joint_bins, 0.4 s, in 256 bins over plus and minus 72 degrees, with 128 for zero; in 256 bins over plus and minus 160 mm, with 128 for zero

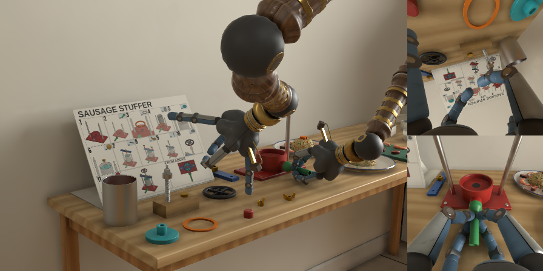R joints 38 49 -145 92 -34 -78 -100, 587 -98 35, 90 3 -44, -29 -72 -63, 11, tips 0 -15 175, 15 2 176, -1 16 177, -17 0 177. L joints 89 61 -144 124 -22 -65 28, 539 344 167, 76 17 -63, -46 83 -33, 19, tips 0 20 162, 146 0 158, 0 -19 162, -146 0 158. Torso joints 536. Base. Camera -590 1339 591, 73 -64 -24, -66 -75 0

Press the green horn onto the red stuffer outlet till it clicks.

127 129 130 126 129 130 128 0 128 128 128 128 128 128 128 128 128 128 128 128 128 128 128 128 128 128 128 26 128 128 128 128 128 128 128 128 128 128 128 128 128 128 128 128
